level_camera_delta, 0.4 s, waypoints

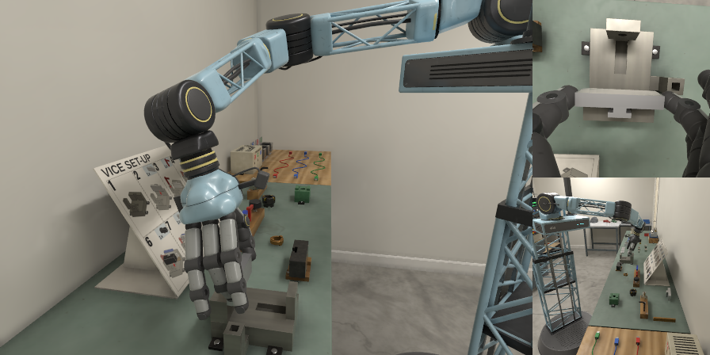R -48 291 476, 32 95 -8, -20 -1 -98, 96, tips 0 -62 176, 30 95 176, 0 57 178, -30 95 176. Base. Camera 401, 0 26 96, 100 0 0

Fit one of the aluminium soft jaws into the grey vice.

R500510500500500500485t500513500i500500500m500480499r500500500
